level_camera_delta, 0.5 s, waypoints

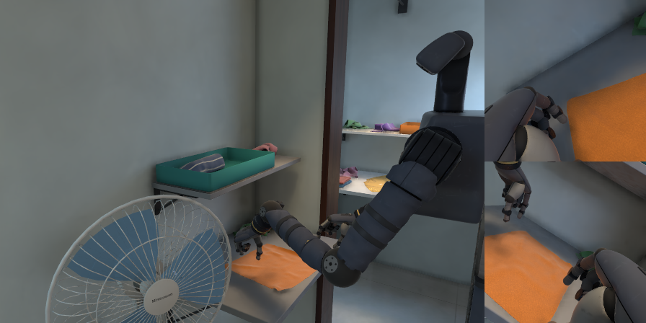R 314 557 1216, -44 90 0, -82 -40 40, 33, tips 15 13 124, 15 80 125, 6 43 74, -10 40 66, -21 40 59. L 24 578 1150, 8 99 13, 86 0 -51, 33, tips 15 -14 124, 15 -80 126, 6 -43 74, -10 -40 66, -21 -40 59. Base. Camera 1419, 0 21 98, 100 0 0

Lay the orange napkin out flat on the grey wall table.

R499538501484495451499t500500500i500500500m500500500r500500500l500500500 L594520415493523492501t500500500i500500500m500500500l500500499 B500500500
